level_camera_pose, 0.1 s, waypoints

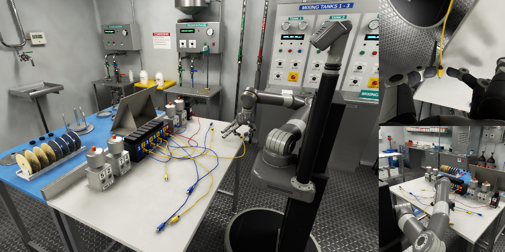R 327 637 1205, -4 99 13, -100 -4 -4, 20, tips 0 -23 157, 30 123 158, 0 20 160, -30 119 162. Base. Camera 668, -1 42 91, 100 2 0
R582659551496599513400496496020t500500500i500500500m500500500r500500500 B500500500

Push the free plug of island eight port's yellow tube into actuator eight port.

R582663552496599513400496495016t500502500i500499501m500497499r500504497
